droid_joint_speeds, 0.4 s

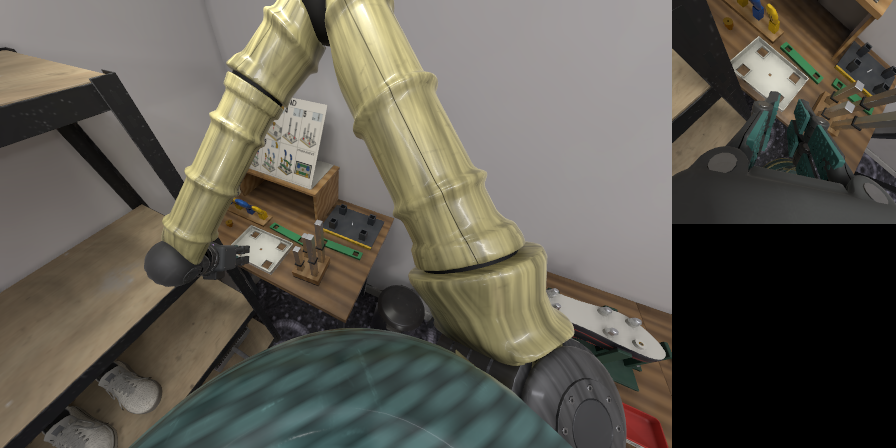R joints 126 1 55 126 81 76 147, 561 68 225, 52 -31 -79, -46 -89 4, 22. Torso joints 707. Base. Head -25 48. Camera 122 -33 754, 61 -28 -74, -41 -91 0

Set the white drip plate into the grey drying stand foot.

[-0.24, 0.19, -0.28, -0.20, -0.05, -0.11, 0.19, 0.80, 0.000, 0.000, 0.000, 0.000, 0.00, 0.00]
